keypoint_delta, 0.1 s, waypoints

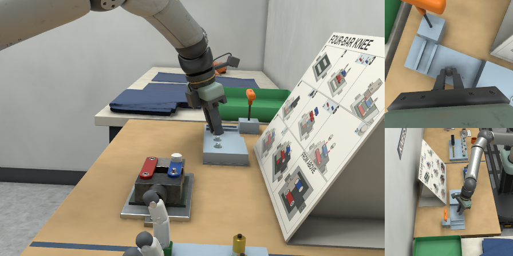R 67 258 997, 31 94 14, 40 0 -91, 17. Camera 282, 1 25 97, 100 -4 0

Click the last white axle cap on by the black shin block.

R500470490507500485493500515
